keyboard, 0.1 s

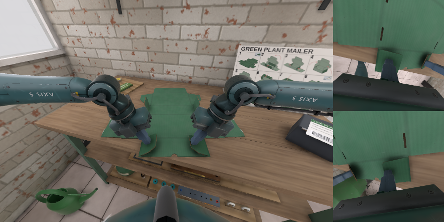R 98 318 240, -37 93 0, 93 37 0, 0. L -70 318 243, 37 93 1, 93 -37 -2, 0. Base. Head 0 38. Camera 352, 0 62 79, 100 0 0

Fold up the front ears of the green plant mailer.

R> a2 f3 l2 L> d2 f3 j1
